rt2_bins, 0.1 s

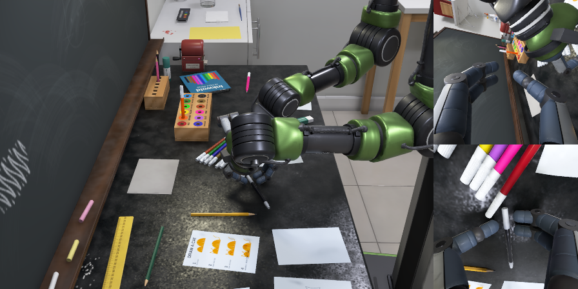R 391 73 0, -2 -1 -100, -89 -45 3, 19, tips 0 -18 128, 12 18 131, -12 18 131. L 440 137 185, 36 -92 -17, -18 11 -98, 22, tips 0 20 145, 12 -19 146, -12 -19 147. Base. Camera 326 1044 734, 13 -83 -54, -99 -14 -2

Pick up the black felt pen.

0 128 129 128 128 128 128 213 128 128 128 128 128 128 128 128 128 128 128 128 128 128 128 210 128 128 128 128 128 128 128 128 128 128 128 128
